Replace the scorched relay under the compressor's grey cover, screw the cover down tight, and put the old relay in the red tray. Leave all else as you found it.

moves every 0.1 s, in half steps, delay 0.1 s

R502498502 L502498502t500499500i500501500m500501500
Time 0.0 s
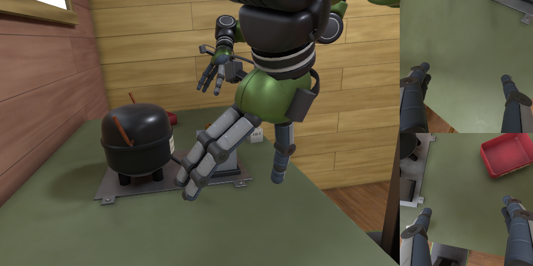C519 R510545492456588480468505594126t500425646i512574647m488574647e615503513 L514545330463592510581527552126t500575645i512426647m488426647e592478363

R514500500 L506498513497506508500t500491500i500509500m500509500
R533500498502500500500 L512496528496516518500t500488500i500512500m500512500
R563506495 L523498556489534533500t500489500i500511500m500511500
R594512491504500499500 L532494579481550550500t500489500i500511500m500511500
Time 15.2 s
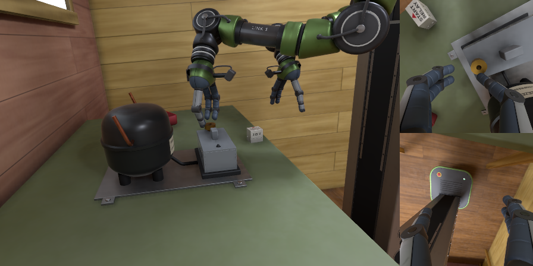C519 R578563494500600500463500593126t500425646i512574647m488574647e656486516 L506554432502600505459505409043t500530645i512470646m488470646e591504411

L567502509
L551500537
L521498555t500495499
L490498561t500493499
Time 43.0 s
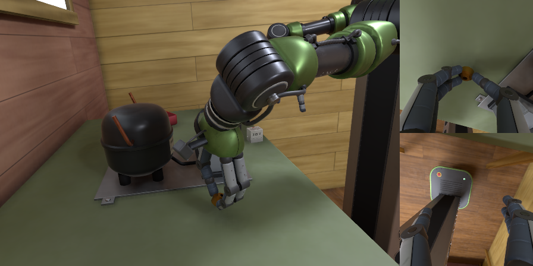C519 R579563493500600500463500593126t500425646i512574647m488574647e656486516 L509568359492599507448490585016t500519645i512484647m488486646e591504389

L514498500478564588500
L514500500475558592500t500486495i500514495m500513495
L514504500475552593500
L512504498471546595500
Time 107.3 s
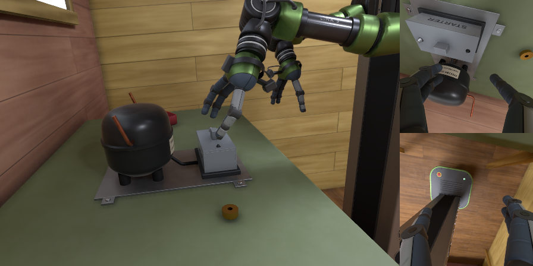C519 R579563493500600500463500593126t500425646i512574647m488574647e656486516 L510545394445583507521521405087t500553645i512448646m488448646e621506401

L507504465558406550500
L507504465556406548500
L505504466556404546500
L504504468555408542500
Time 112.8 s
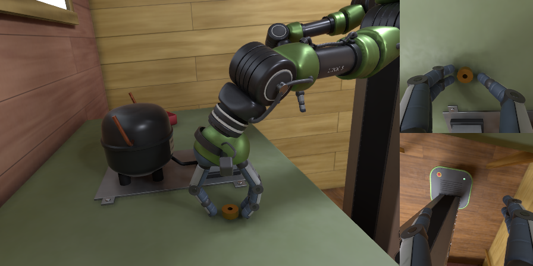C519 R579563493500600500463500593126t500425646i512574647m488574647e656486516 L512573357505600500400505508041t500529645i512471647m488471647e602506398

Lt500495500i500505500
Lt500495500i500505500m500506500
Lt500496500i500505500m500506500
Lt500495500i500505500m500506500
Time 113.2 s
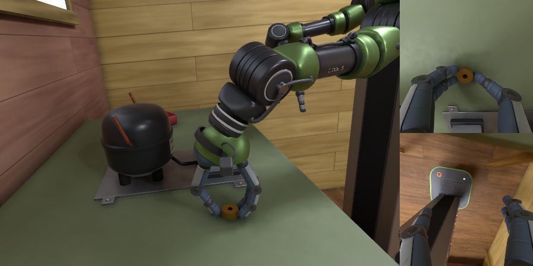C519 R579563493500600500463500593126t500425646i512574647m488574647e656486516 L512573357505600500400505508028t500523645i512477647m488478647e602506398

Lt500496500i500505500m500506500
Lt500495500i500505500m500506500
Lt500496499i500503499m500504499
Lt500488495i500509496m500509496
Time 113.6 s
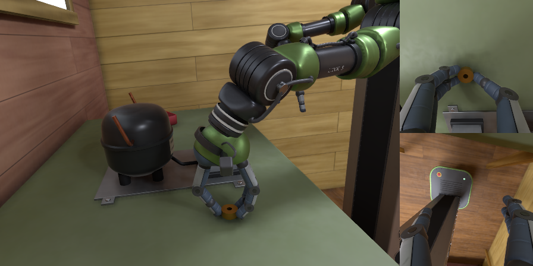C519 R579563493500600500463500593126t500425646i512574647m488574647e656486516 L512573357505600500400505508021t500520646i512481647m488483648e602506398

Lt500481491i500515494m500515493
Lt500480491i500516494m500516493
L500496500i500517494
L500478502t500481492m500516494
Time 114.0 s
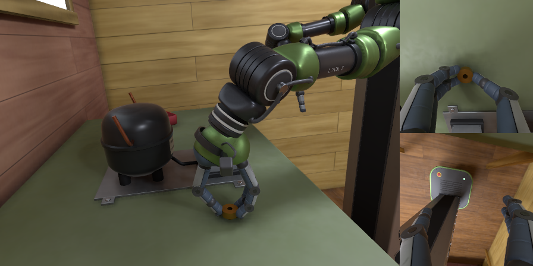C519 R579563493500600500463500593126t500425646i512574647m488574647e656486516 L512573357505600500400505508018t500518644i512481646m488483646e602506398

L499456504498504500500
L500432514488520500500
L500418526474542498500
L501418540460566497500
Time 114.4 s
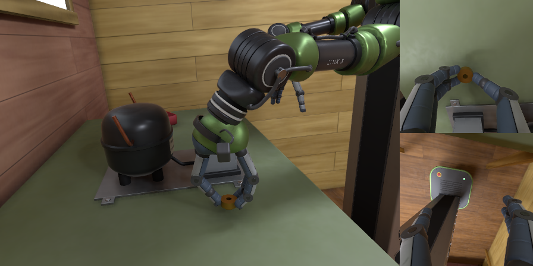C519 R579563493500600500463500593126t500425646i512574647m488574647e656486516 L512567358505600497401506512018t500518644i512481646m488484646e602506398

L501426551448582493500
L500436557445592490500
L500444557441598490500
L500454557443600490500
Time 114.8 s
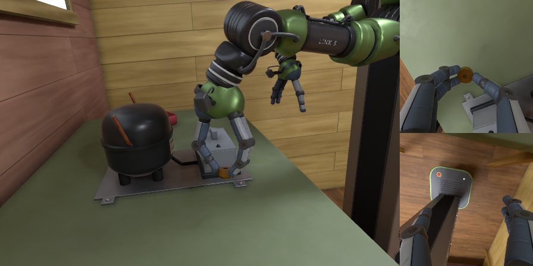C519 R579563493500600500463500593126t500425646i512574647m488574647e656486516 L512556364501595469414517549018t500518644i512481646m488484646e607507401

L501462555443602488500
L501470555445602486500
L501476553446602484500
L501480553446602482500
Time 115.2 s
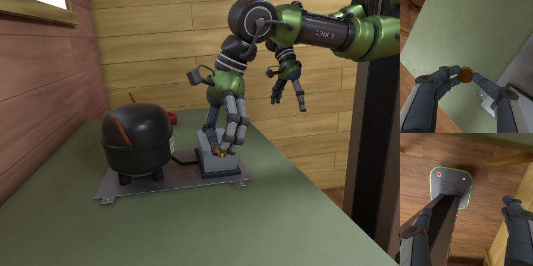C519 R579563493500600500463500593126t500425646i512574647m488574647e656486516 L512550372483582445451541577018t500518644i512481646m488484646e613507403

L503482553446602481500
L501484551448602479500
L503486551451602477500
L501488551451604477500
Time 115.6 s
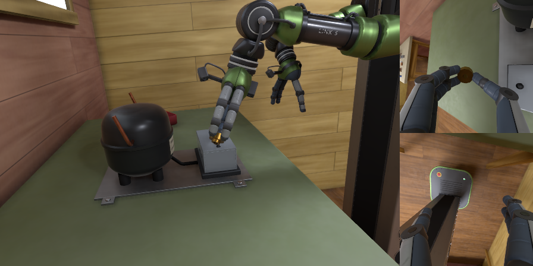C519 R579563493500600500463500593126t500425646i512574647m488574647e656486516 L511547380459568439500566575018t500518644i512481646m488484646e619506402

L501490551453604475500
L501492551453604473500
L499492550455604472500
L499494550456604470500
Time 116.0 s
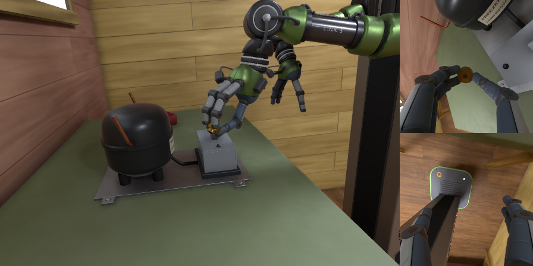C519 R579563493500600500463500593126t500425646i512574647m488574647e656486516 L511545388437561452543579544018t500518644i512481646m488484646e623506401

L499494550458604468500
L497492552458604468500
L497492552458604466500
L497492554461604462500
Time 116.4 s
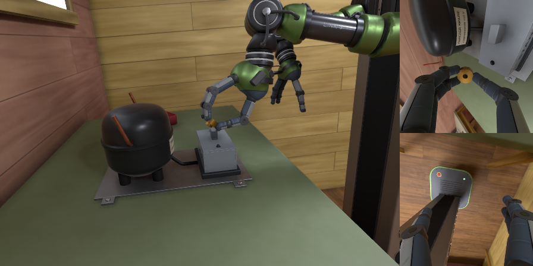C519 R579563493500600500463500593126t500425646i512574647m488574647e656486516 L510544396427564476567574494018t500518644i512481646m488484646e624506400

L496494556461604460500
L494494558464604457500
L492494557464602457500
L492494559464602453500
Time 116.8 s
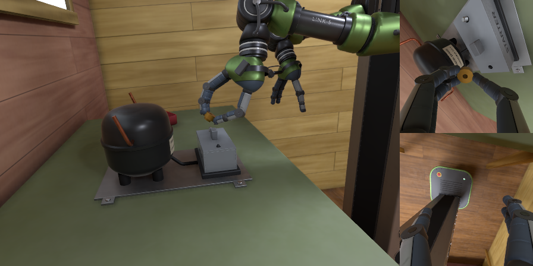C519 R579563493500600500463500593126t500425646i512574647m488574647e656486516 L509543405436576501563554444018t500518644i512481646m488484646e619506401

L492494561464600451500
L491498563465600447500
L491500565465598445500
L491502565467592445500
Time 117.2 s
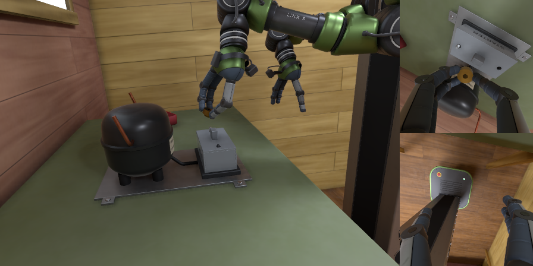C519 R579563493500600500463500593126t500425646i512574647m488574647e656486516 L508543415462592513533526409018t500518644i512481646m488484646e607507403

L491502563471582448500
L493502552478566457500
L497502538484548468500
L499500522491530481500
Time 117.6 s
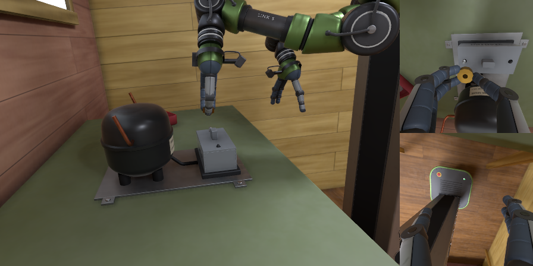C519 R579564493500600500463500593126t500425646i512574647m488574647e656486516 L507544424493599508497508400018t500518644i512481646m488484646e593505408

L501500510495516489500
hold
hold
hold
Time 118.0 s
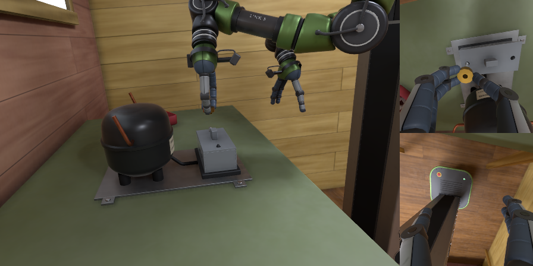C519 R579564493500600500463500593126t500425646i512574647m488574647e656486516 L507544426500600505487505401018t500518644i512481646m488484646e589504410

hold
hold
Li500518493m500517493
L502498500
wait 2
L502518500
L502538500498500498500
L502552498
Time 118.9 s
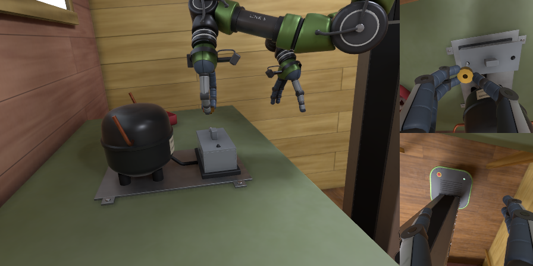C519 R579564493500600500463500593126t500425646i512574647m488574647e656486516 L507544426500600505487505401018t500518644i512481646m488484646e588504410

L502554498
L502544498
L502532498500502502500
L502520500500512502500
